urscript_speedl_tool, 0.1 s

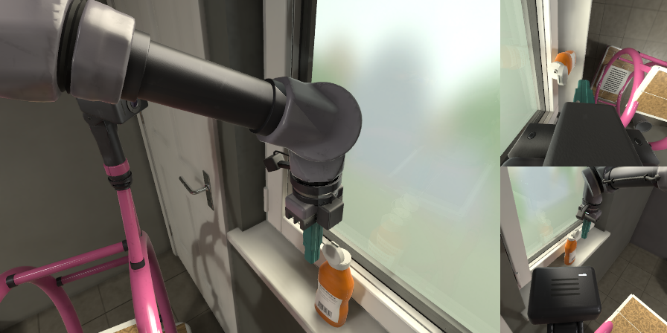R 88 396 342, 5 100 3, -81 6 -59, 0. Camera 630, -2 54 84, 100 4 0

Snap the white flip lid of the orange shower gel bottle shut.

speedl(in_tool([0.041, -0.095, 0.032, 0.00, -0.01, -0.09]), a=5)
rq_move(255)
